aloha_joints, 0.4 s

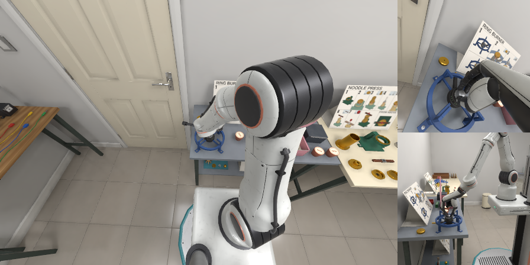R joints -24 15 136 -101 32 122, 536 117 98, 4 -3 -100, 94 -35 5, 16, tips 23 47 177, 34 83 178, 8 86 177, -14 61 80, -31 59 72. Torso joints 573. Base. Camera 14 161 829, 58 3 -81, 5 -100 0
[-0.423, 0.270, 2.367, -1.758, 0.551, 2.128, 0.12, 0.023, 0.047, 0.177, 0.034, 0.083, 0.178, 0.008, 0.086, 0.177, -0.014, 0.061, 0.080, -0.031, 0.059, 0.072, 0.573, 0.000, 0.000, 0.000]

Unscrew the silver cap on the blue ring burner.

[-0.485, 0.316, 2.287, -1.515, 0.737, 2.060, 0.15, 0.023, 0.045, 0.177, 0.033, 0.086, 0.178, 0.008, 0.088, 0.178, -0.014, 0.061, 0.080, -0.030, 0.058, 0.073, 0.573, 0.000, 0.000, 0.000]
